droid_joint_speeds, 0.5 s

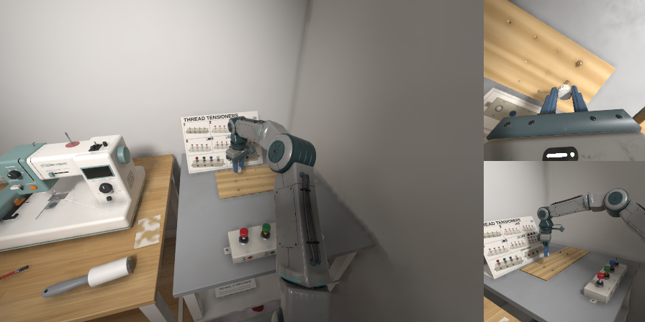R joints 20 50 35 63 -27 74 -21, 703 -31 92, 1 0 -100, -54 84 0, 27. Torso joints 444. Base. Camera 9 128 633, 79 -20 -57, -25 -97 0

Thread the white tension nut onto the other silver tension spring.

[0.53, -0.58, 0.11, 0.89, 0.19, -0.31, -0.12, 1.00, 0.000, 0.000, 0.000, 0.000]
